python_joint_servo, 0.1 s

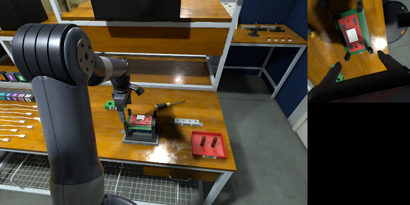R joints -2 31 88 0 61 -89, 500 19 168, -1 0 -100, -100 -1 1, 104. Torso joints 575. Base. Camera -9 -187 710, 72 11 -68, 13 -99 -3
arm.servo_j([-0.039, 0.548, 1.535, 0.005, 1.069, -1.545])
arm.gripper.move(0.104)
torso.move(0.575)
base.move(0.000, 0.000, 0.000)

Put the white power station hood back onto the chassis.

arm.servo_j([-0.154, 0.555, 1.514, 0.010, 1.082, -1.432])
